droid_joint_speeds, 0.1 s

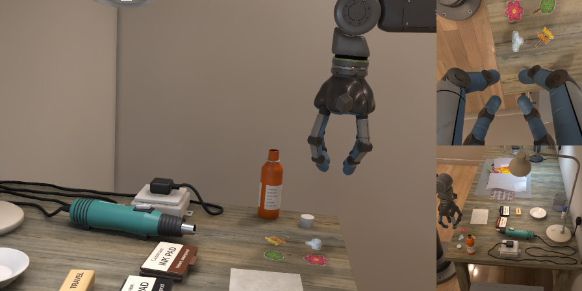R joints -84 -66 -94 89 115 -86 -136, 385 -384 891, 1 0 -100, 61 -79 1, 39, tips 0 -28 147, 27 0 147, 0 27 147, -27 0 147. Camera 494 491 1116, 11 -97 -24, -99 -13 6

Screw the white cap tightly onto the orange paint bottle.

[-0.17, -0.17, -0.21, -0.23, -0.13, 0.06, 0.06, 0.74, 0.000, 0.000, 0.000, 0.000, 0.000, 0.000, 0.000, 0.000, 0.000, 0.000, 0.000, 0.000]
